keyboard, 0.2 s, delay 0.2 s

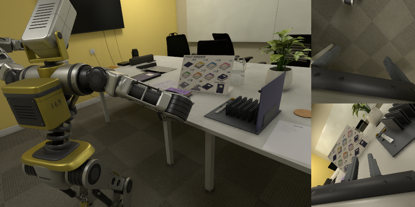R 151 431 951, 74 5 67, 50 64 -59, 24. L -615 273 1128, 0 100 0, -95 0 31, 110. Base. Camera 548, -4 40 91, 99 10 0

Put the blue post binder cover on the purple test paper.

R> d31 f2 s35 k4 l4
